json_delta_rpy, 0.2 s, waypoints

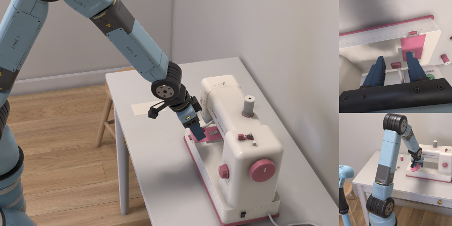R 535 -492 904, 32 -32 -89, 71 71 0, 46. Camera -658 -1043 2008, 69 37 -62, 50 -87 3

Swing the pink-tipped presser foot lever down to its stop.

{"arm": {"position": {"x": -17.3, "y": 16.8, "z": 41.1}, "rotation": {"roll": 0.1, "pitch": 0.5, "yaw": 0.3}, "grip": 1.00}}
